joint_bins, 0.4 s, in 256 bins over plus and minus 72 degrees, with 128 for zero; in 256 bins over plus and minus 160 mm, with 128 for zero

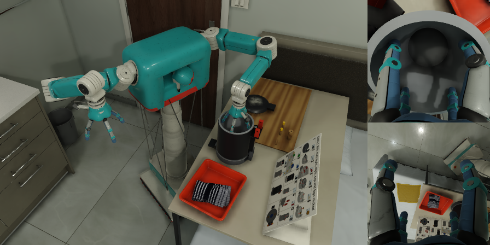R joints 54 105 -22 102 -66 115 114, 320 -495 450, 0 0 -100, 0 100 0, 126, tips 0 -73 123, 72 0 123, 0 72 123, -72 0 123. L joints 93 40 -87 98 -82 76 13, 444 94 211, 0 -2 -100, 48 -88 1, 125, tips 0 69 123, 69 0 126, 0 -69 126, -69 0 126. Torso joints 497. Base. Camera 1149 -697 1239, -59 40 -70, 59 81 -3

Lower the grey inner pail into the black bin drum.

128 128 128 128 128 128 128 255 128 128 128 128 128 128 128 128 128 128 128 128 128 128 128 128 128 128 128 245 128 118 131 109 128 142 128 147 142 148 128 142 128 128 128 128
